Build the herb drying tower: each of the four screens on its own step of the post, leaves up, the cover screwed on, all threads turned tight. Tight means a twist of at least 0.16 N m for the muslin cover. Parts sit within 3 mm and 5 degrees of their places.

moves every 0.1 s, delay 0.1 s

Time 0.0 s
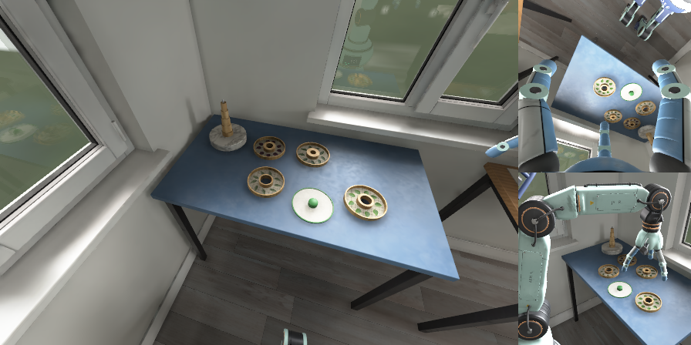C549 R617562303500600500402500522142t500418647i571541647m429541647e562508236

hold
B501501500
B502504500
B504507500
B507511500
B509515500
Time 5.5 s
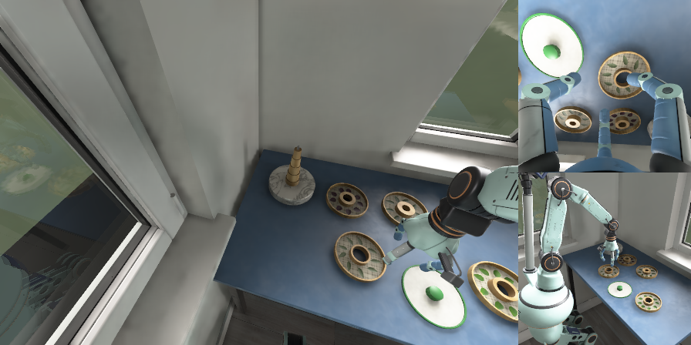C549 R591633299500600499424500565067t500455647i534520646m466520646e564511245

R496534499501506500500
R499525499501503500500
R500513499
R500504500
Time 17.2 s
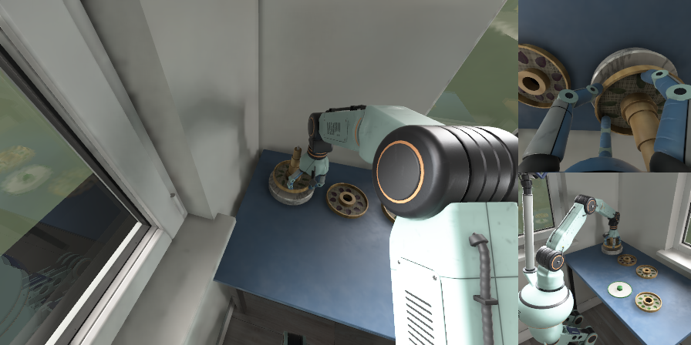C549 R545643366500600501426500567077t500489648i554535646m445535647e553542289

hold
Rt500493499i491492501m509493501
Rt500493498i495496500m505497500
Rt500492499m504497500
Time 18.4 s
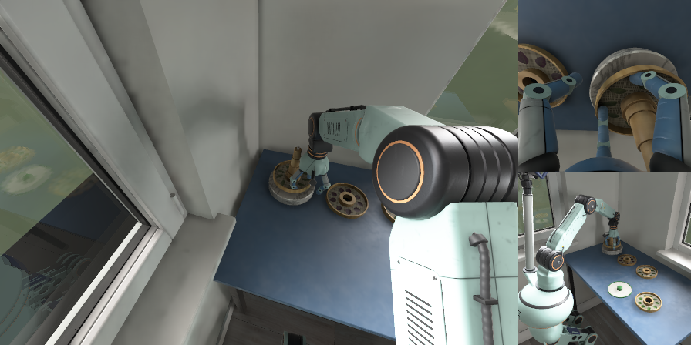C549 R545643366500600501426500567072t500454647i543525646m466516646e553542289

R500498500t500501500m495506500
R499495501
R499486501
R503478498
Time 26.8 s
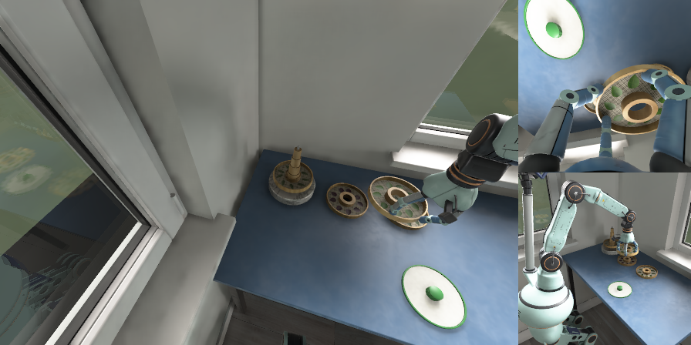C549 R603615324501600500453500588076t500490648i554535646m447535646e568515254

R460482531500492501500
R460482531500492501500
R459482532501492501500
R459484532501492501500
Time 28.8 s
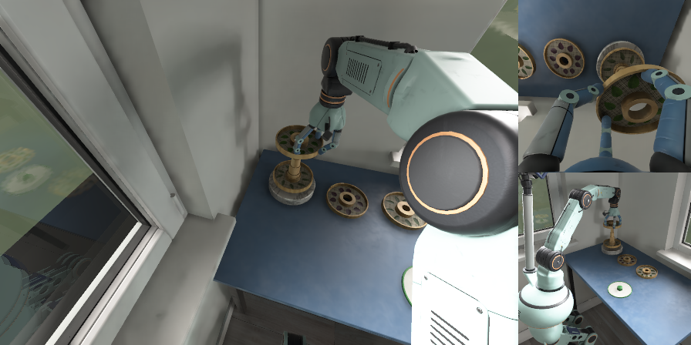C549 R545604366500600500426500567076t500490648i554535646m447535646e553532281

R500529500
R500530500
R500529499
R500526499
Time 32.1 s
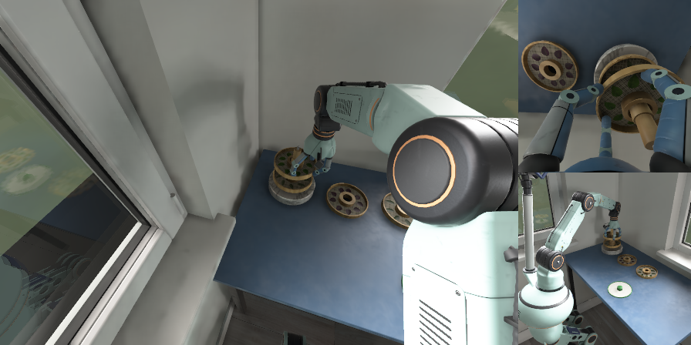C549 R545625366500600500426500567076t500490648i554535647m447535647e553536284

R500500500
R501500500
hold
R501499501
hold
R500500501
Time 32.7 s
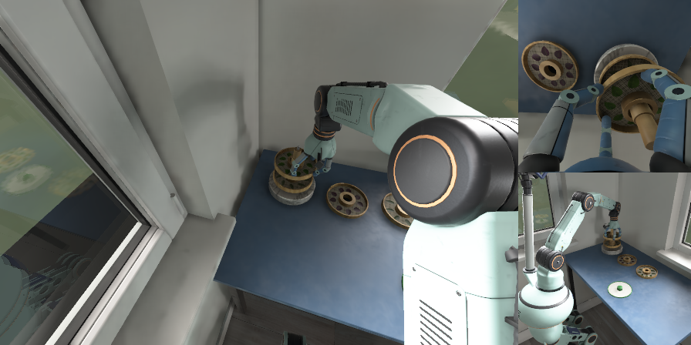C549 R546625366500600500426500567076t500490648i554535647m447535647e553536284

R499501501
R499502500
R499503500
R500505500
R500506500
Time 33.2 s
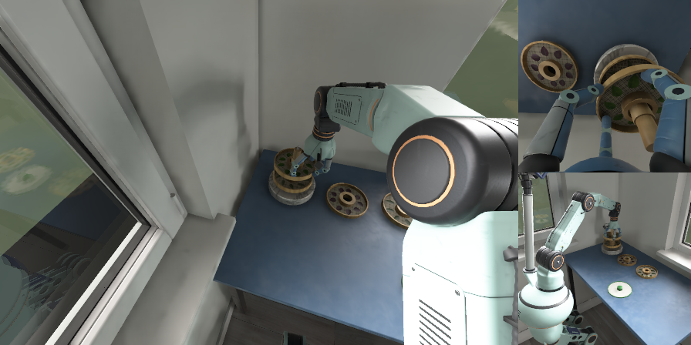C549 R545627366500600500426500567076t500490648i554535647m447535647e553537285

R500506500
R500505500
R500505500
R500506500
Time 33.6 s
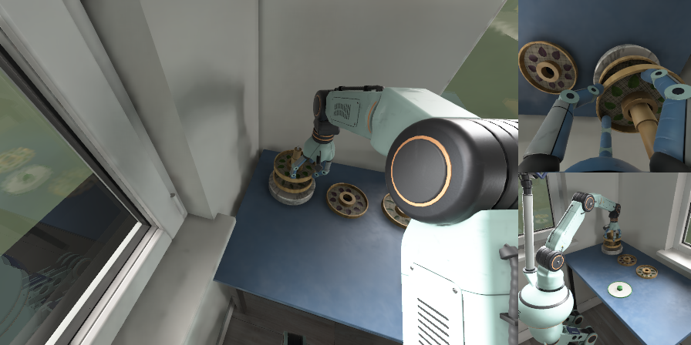C549 R545629366500600500426500567076t500490648i554535647m447535647e553537285

R500506500
R500506500
R500505500
R500505500
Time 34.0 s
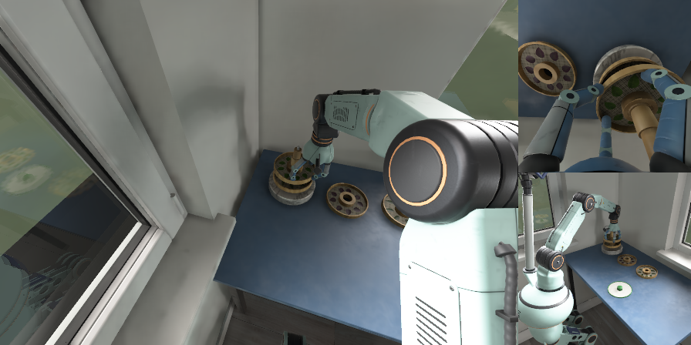C549 R545631366500600500426500567076t500490648i554535647m447535647e553538286

R500505500
R500505500
R500504500
R500504500
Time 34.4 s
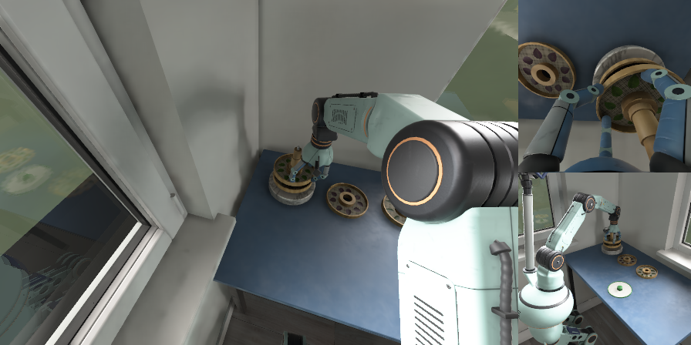C549 R545634366500600500426500567076t500490648i554535647m447535647e553539286

R500504500
R500500500
hold
hold
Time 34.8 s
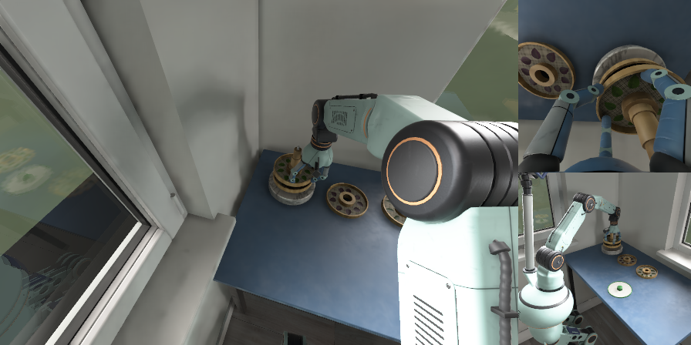C549 R545634366499600500426499567075t500490648i554535647m447535646e553538286

hold
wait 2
Rt500503497i496494500m503494500
Rt500493499i489490501m511489501
Rm511490501
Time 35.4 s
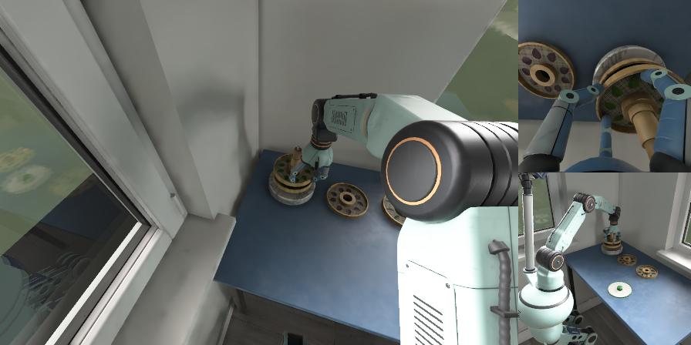C549 R545634366500600500426500567070t500489647i550531647m451531647e553539286

Rt500493499i492493501m508493501
Rt500493498i496497500m504497500
Rt500491500
Rt500488501
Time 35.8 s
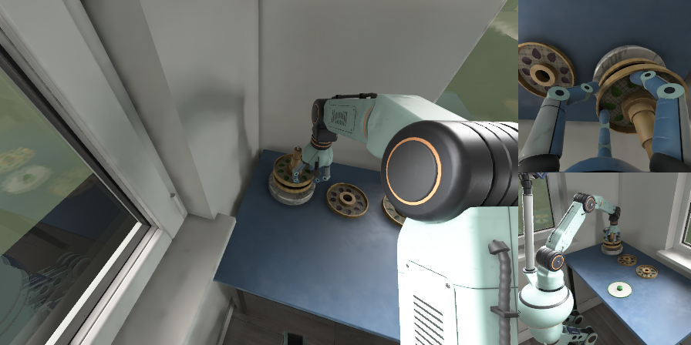C549 R545634366500600500426500567063t500479645i543525647m459524647e553539286

Rt500486502
Rt500487501
Rt500487500
Rt500489500
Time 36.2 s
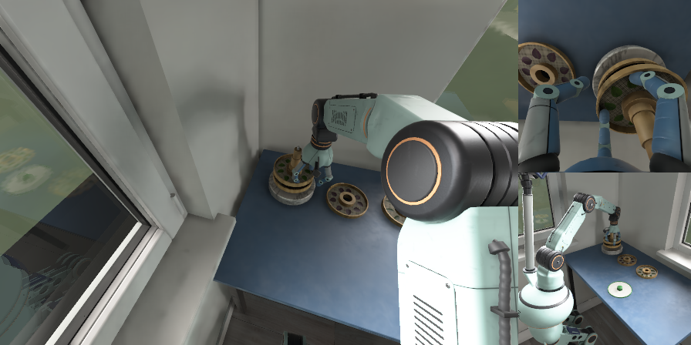C549 R545634366500600500426500567073t500463647i543524647m459524647e553539286

hold
Ri496498499m502499499
R499499501
R498496502
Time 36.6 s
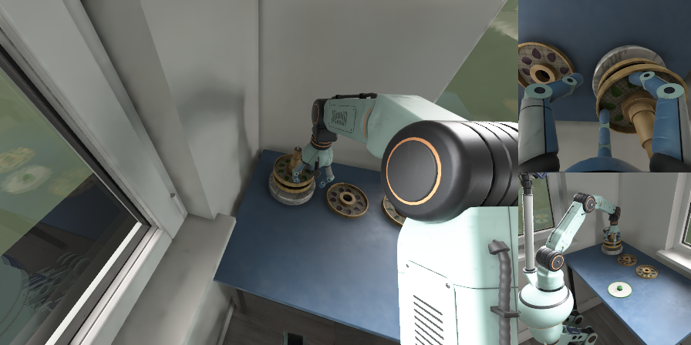C549 R545634367500600500426500567075t500456647i540523647m460523647e553539287

R499487501
R501479500500499499500
R508479498500493500500
R515483497500486500500
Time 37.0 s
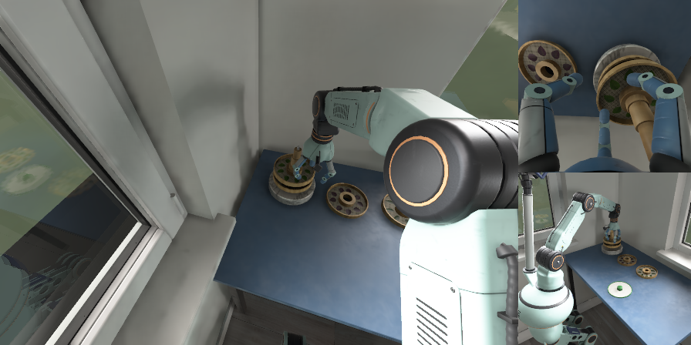C549 R546626367500600500423500564074t500456647i539523646m461523646e554536285

R522491496500483500500
R525498495500483500500
R527501495500483500500
R526504495500482500500
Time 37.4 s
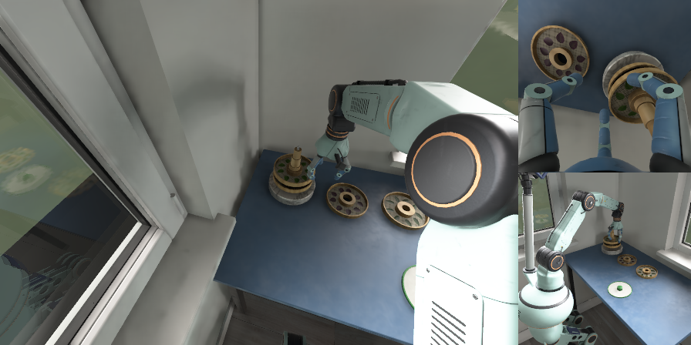C549 R558625365500600501408500538074t500456647i539523646m461523646e558534282

R526507495500482500500
R524510495500483500500
R523513496500482500500
R523515496500482500500
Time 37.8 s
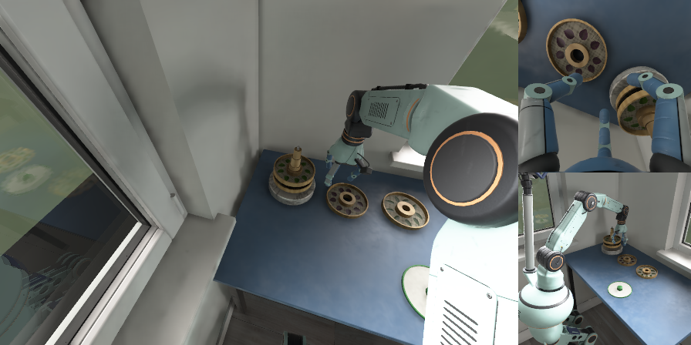C549 R568629363499600500401499515074t500456647i539523646m461523646e562535282

R521516496500483499500
R520517496500483499500
R519519496500482500500
R518520496500482500500
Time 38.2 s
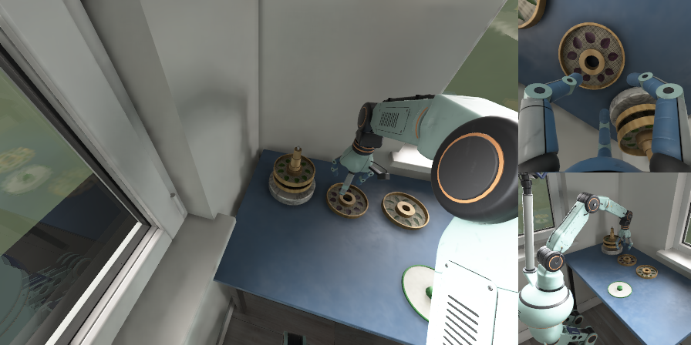C549 R577636361500600500401500488074t500456647i539523646m461523646e566537284

R516521497500483500500
R514522497500483500500
R511523498500486500500
R507521498500490500500
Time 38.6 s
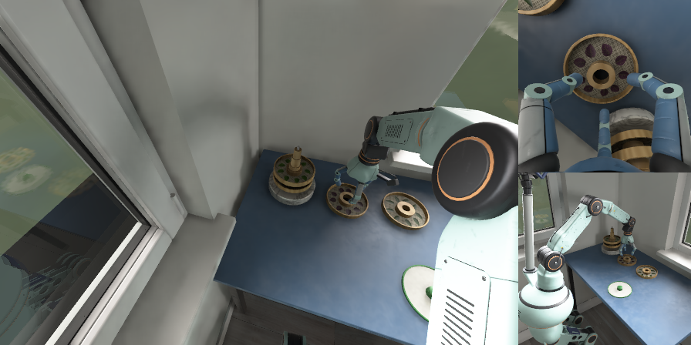C549 R583646360499600500406499465074t500456647i539523646m461523646e569541287

R503512499500494499500
R500504499
hold
hold
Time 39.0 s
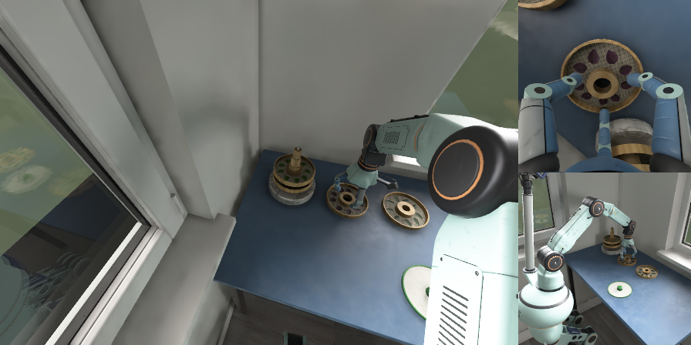C549 R584649360500600500408500460074t500456647i539523646m461523646e569542287

hold
R500509503
R499519505
R499521504501500501500
R500517501
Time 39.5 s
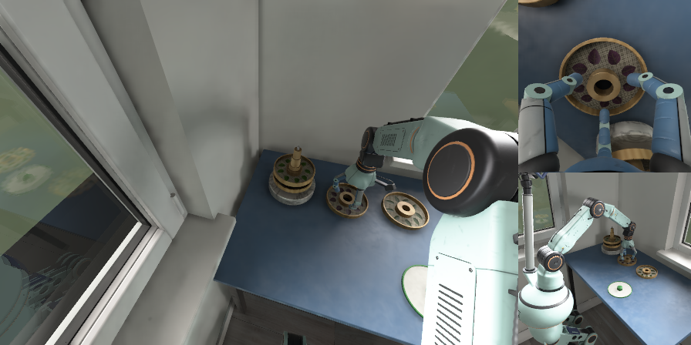C549 R583654361500600500408500460074t500456647i539523646m461523646e570545290

R500509500
hold
hold
hold
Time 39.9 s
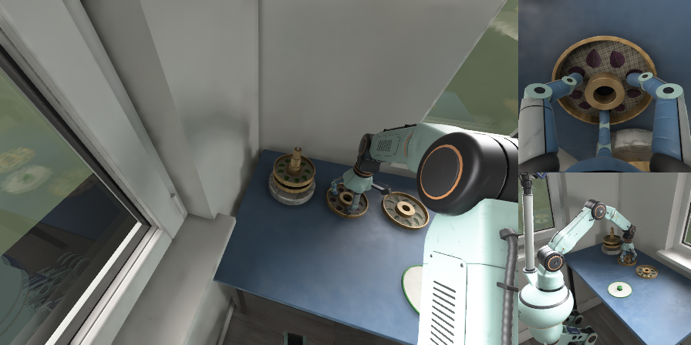C549 R583658362499600501408500460074t500456647i539523646m461523646e570547291

Rt500506499i496498500m504498500
hold
Ri496497500m504498500
Rt500504500i496497500m504498500
Rt500504500i496498500m504498500
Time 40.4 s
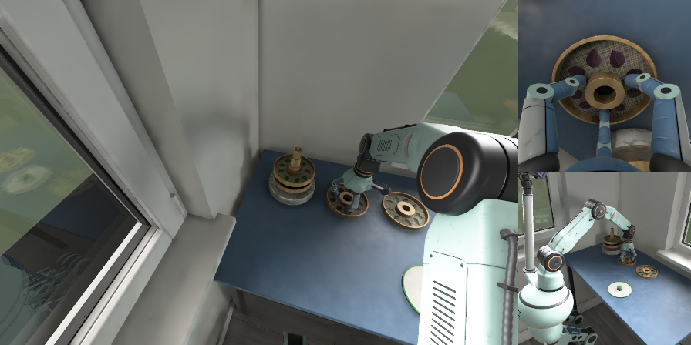C549 R583658362499600501408500460064t500461646i535520646m464521646e570546291

Rt500504500i496498500m504498500
Rt500504500i496498500m504498500
Rt500504500i496498500m504498500
Rt500499500i501500500m504498500
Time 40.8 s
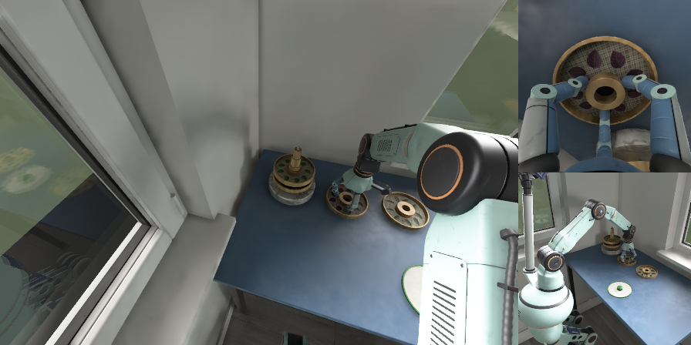C549 R583658362499600501408500460055t500465646i532518647m470518647e570546291

Rt500504499i494496499m505497499
Rt500515495i481489493m518489493
Rt500525491i469482485m529483486
R501494500t500527489i467481482m532481483
R500485500
R500473500500497500500
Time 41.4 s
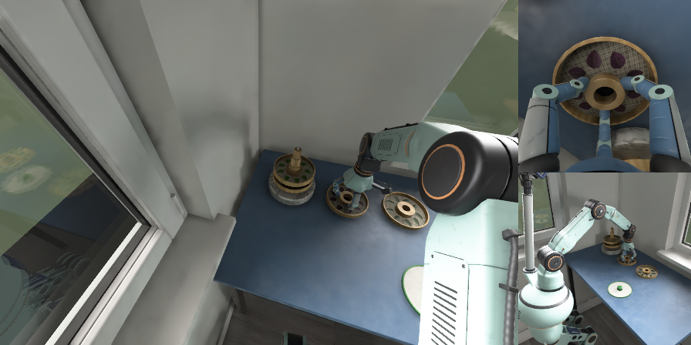C549 R583655362499600501408500460051t500467646i529517646m471517646e570545290

R499463500499491500500i469481483
R496457502500485500500
R491455504500483500500
R485457505499482500500
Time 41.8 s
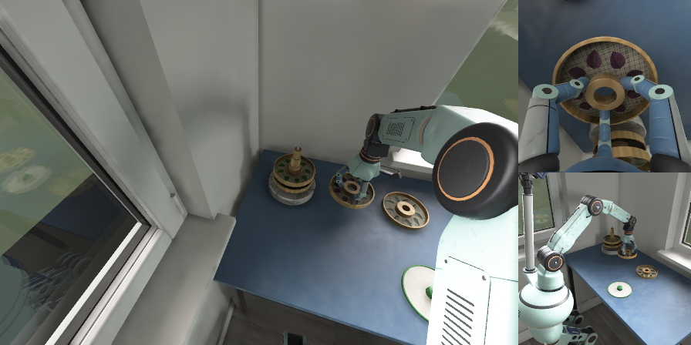C549 R581637362500600501418500443051t500467646i529517646m471517646e568538285

R480458508499482500500
R477460509500482500500
R475460509500482500500
R475461509500482500500
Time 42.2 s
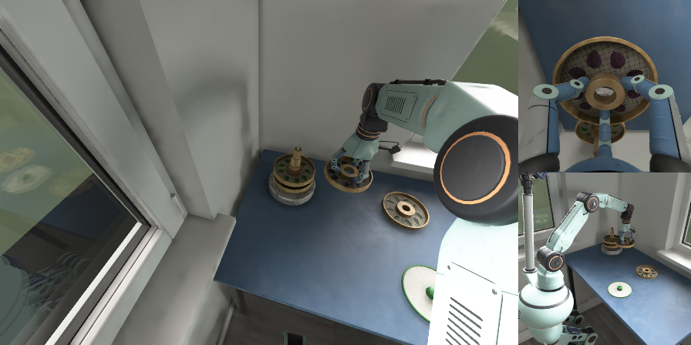C549 R570617366500600500439500421051t500467646i529517646m471517646e563534282

R475462509500482500500
R472463510500481500500
R468467511499481501500
R463477513499482501500
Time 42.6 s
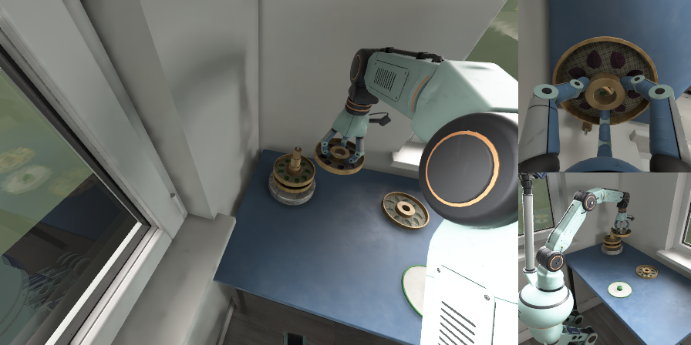C549 R557602370500600500464500407051t500467646i529517646m471517646e558535283

R459489515500483500500
R458497516500483500500
R459501515500483500500
R465503513500486501500
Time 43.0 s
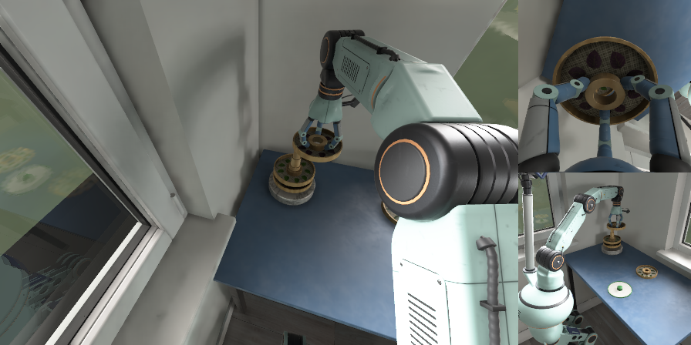C549 R541600375501600500486500401051t500467646i529517646m471517646e550543290

R473502510500492501500
R482501506500496500500
R492500502
hold
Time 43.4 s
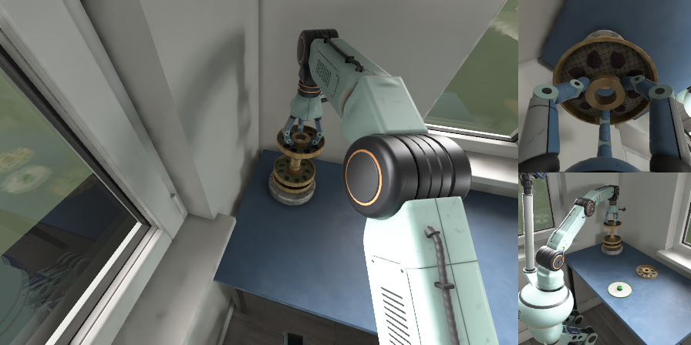C549 R533601378500600499494500400051t500467646i529517646m471517646e546548293

hold
hold
hold
R501509500
R501518500
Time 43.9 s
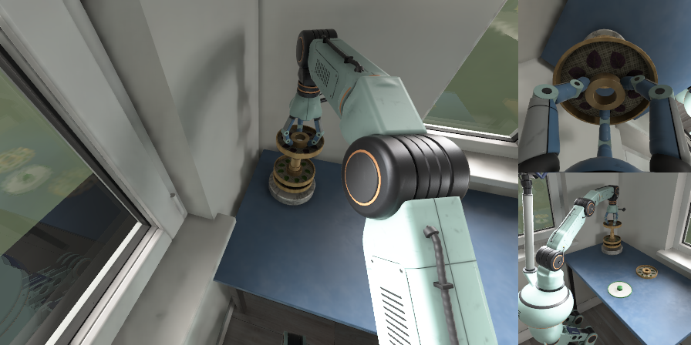C549 R533602378500600500494500400051t500467646i529517646m471517646e546548293

R500523500
R500525500501500501500
R500523500m531480483
R500518500
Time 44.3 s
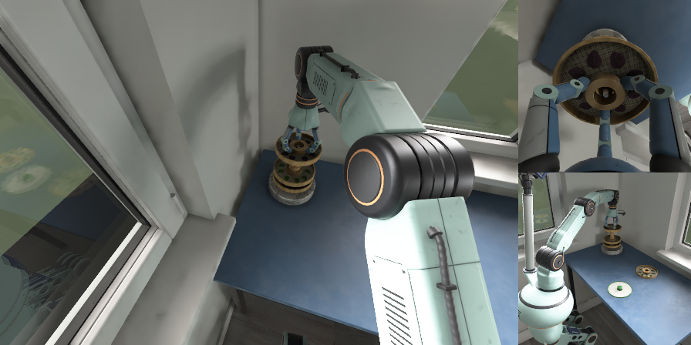C549 R533612378500600500494500400051t500467646i529517646m471517646e547547292

R500510500
R500503500
hold
hold
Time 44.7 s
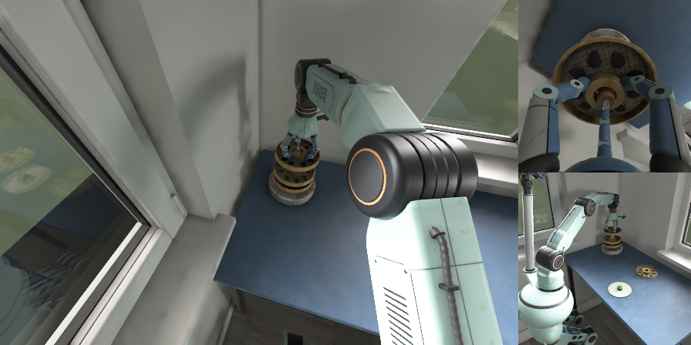C549 R533615378499600500494500400051t500467646i529517646m471517646e547547293

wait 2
R499501499500500499500
R499502499
R499503499
R500503500
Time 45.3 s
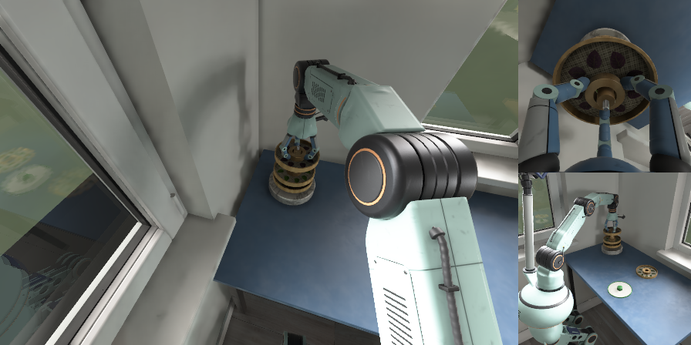C549 R532616378500600500494500400051t500467646i529517646m471517646e546547292

R501503500
R501504500
R500505500
R500505500
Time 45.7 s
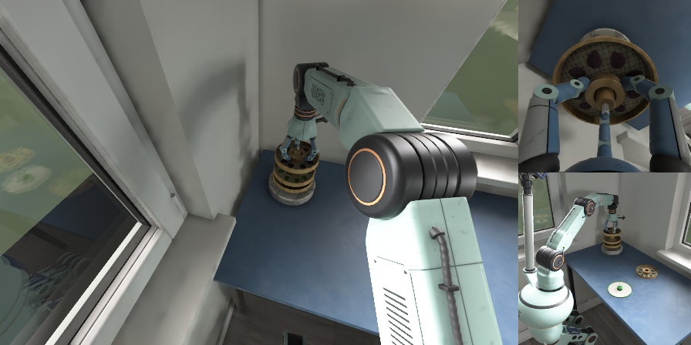C549 R533618378500600500494500400051t500467646i529517646m471517646e546547293

R500505500
R500506500
R500506500
R500506500
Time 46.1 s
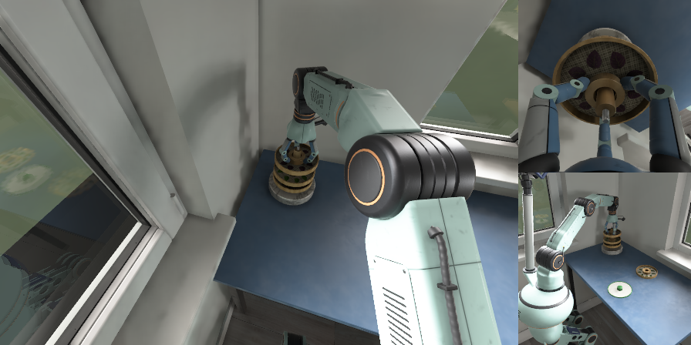C549 R533621378500600500494500400051t500467646i529517646m471517646e546547293

R500505500i470480484
R500505500
R500505500
R500506500
